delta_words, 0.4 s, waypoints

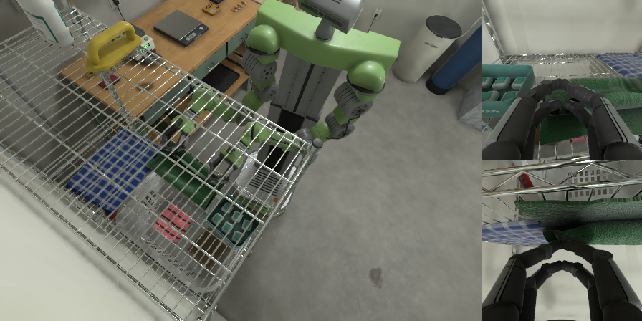R -231 901 530, -54 51 -67, 78 -1 -63, 0, tips 18 -8 143, 18 7 143, -18 5 142, -18 -5 142. L -48 903 401, -65 28 -71, -74 0 67, 0, tips 18 4 146, 18 -5 147, -18 -7 145, -18 9 145. Camera 2078, 6 88 47, 100 -7 0

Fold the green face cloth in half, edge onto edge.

R right 2 down 10 away 2 tipaway 0t501526483i500462472m500465474r500535474 L right 2 down 10 away 2 tipaway 0 open 1t500466475i500547458m500542466r500457466
